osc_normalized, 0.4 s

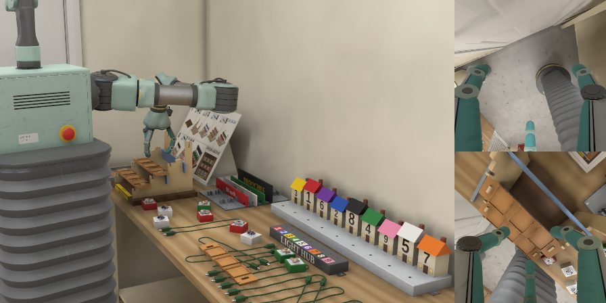R 232 -489 162, 20 1 -98, -98 -6 -20, 77, tips 0 -46 147, 40 23 146, -40 23 146. L 614 70 339, 0 0 -100, 0 -100 0, 142, tips 0 82 147, 71 -41 147, -71 -41 147. Base. Camera -1587 496 666, 79 -57 -24, -58 -81 1

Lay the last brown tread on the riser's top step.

[-0.496, -0.066, 0.040, 0.003, 0.021, 0.379, -0.08, 0.000, 0.000, 0.000, 0.000, 0.000, 0.000, 0.000, 0.000, 0.000, 0.000, 0.000, 0.000, 0.000, 0.000, 0.000, -1.00, 0.000, 0.000, 0.000, 0.000, 0.000, 0.000, 0.000, 0.000, 0.000, 0.000, 0.000, 0.000]
